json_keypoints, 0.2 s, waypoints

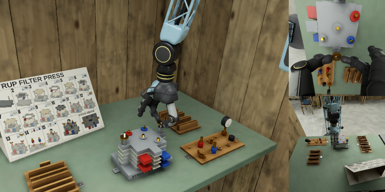R 593 321 1007, 1 -1 -100, 91 41 1, 22, tips 0 -24 158, 30 100 174, 0 21 160, -30 100 174. Base. Camera -208 553 1481, 90 -18 -40, -17 -98 6
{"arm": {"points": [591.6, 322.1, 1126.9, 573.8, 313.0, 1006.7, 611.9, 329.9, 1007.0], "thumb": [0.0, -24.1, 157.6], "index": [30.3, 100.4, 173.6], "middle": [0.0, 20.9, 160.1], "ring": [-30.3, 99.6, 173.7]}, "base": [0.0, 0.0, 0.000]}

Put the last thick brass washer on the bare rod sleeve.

{"arm": {"points": [591.6, 321.6, 1127.2, 580.6, 315.6, 1007.1, 605.3, 326.6, 1007.3], "thumb": [0.0, -21.3, 156.0], "index": [30.3, 100.1, 173.8], "middle": [0.0, 16.5, 157.6], "ring": [-30.3, 100.5, 173.9]}, "base": [-0.1, 0.0, 0.000]}
